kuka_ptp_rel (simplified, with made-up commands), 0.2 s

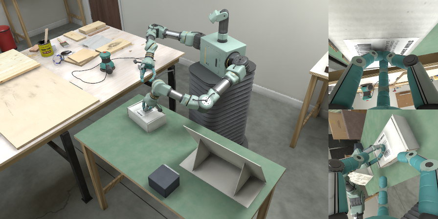R joints 100 58 -96 121 -118 44 37, 548 -140 208, 57 59 -57, -63 -14 -77, 59, tips 0 -38 147, 33 19 147, -32 18 147. L joints 71 17 -57 77 -141 97 62, 637 10 89, 25 -43 -86, 76 64 -10, 0, tips 0 5 145, 4 -3 146, -6 -2 147. Torso joints 286. Base. Camera 1236 1363 1236, -38 -69 -62, -86 51 -4

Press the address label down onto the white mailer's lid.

R: PTP_REL {A1 0.29, A2 0.40, A3 0.20, A4 -0.88, A5 2.09, A6 0.11, A7 -2.24}
R: GRIP(59.0)
L: PTP_REL {A1 -0.26, A2 -0.15, A3 -0.04, A4 -0.40, A5 0.00, A6 -0.38, A7 -0.14}
L: GRIP(47.0)
SET_base({forward 0.2, left 0.0, turn_left 0.04})
